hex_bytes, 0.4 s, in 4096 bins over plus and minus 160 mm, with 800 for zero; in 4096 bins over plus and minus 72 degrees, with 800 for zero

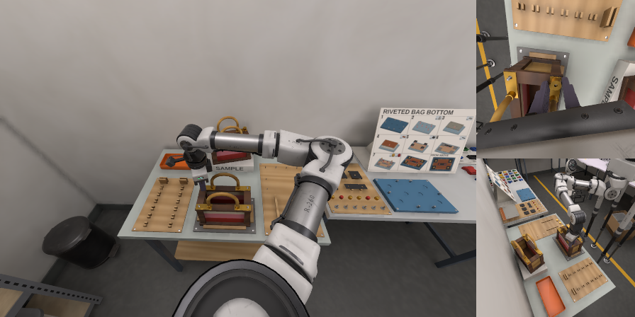R -137 519 388, 0 100 0, -31 0 95, 24. Base. Camera 665, 0 70 72, 100 0 0

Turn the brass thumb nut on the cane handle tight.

8028057FB8048032A5C80800800800
